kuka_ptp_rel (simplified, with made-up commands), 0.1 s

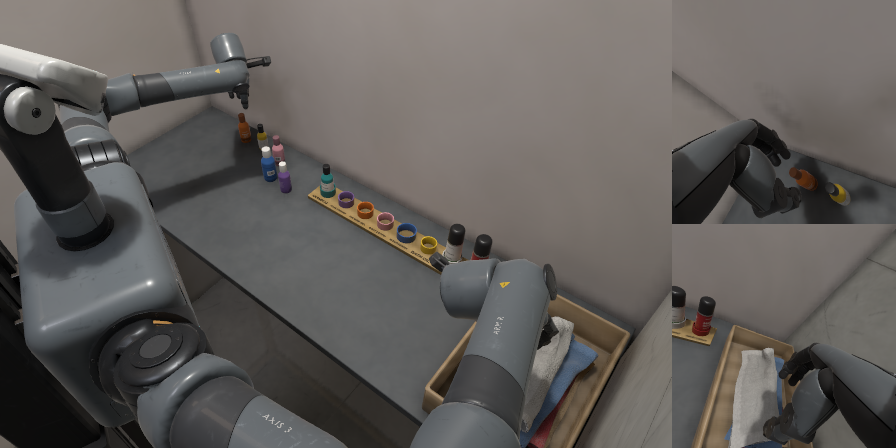R joints 92 88 -95 109 -108 52 -124, 567 -259 207, -1 -2 -100, 99 -11 -1, 58, tips 17 9 124, 27 84 125, 6 84 125, -16 84 121. L joints -11 84 2 92 47 -75 83, 454 696 168, -1 0 -100, -23 -97 0, 40, tips 17 -18 123, 26 -75 124, 6 -75 125, -15 -75 121. Torso joints 665. Base. Camera 150 -534 933, 29 63 -72, 89 -46 -4

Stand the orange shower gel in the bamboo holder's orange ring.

R: GRIP(58.0)
L: PTP_REL {A1 0.69, A2 -0.36, A3 -0.61, A4 -1.40, A5 0.11, A6 0.76, A7 -0.61}
L: GRIP(40.1)
